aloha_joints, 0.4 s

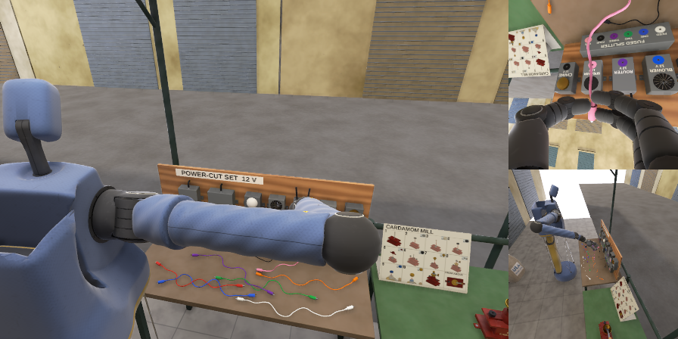R joints 61 114 -86 127 -11 -30 16, 554 -776 400, 77 -31 -56, 37 93 -1, 2, tips 0 -15 159, 15 6 160, -15 13 161. Torso joints 911. Base. Camera -593 -644 1197, 88 11 -46, 11 -99 -1
[1.057, 1.996, -1.505, 2.214, -0.200, -0.529, 0.279, 0.01, 0.000, -0.015, 0.159, 0.015, 0.006, 0.160, -0.015, 0.013, 0.161, 0.911, 0.000, 0.000, 0.000]

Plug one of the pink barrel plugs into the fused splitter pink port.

[1.149, 2.159, -1.617, 2.169, 0.145, -0.089, 0.001, 0.00, 0.000, -0.006, 0.153, 0.015, -0.001, 0.156, -0.015, 0.004, 0.157, 0.913, 0.000, 0.000, 0.000]
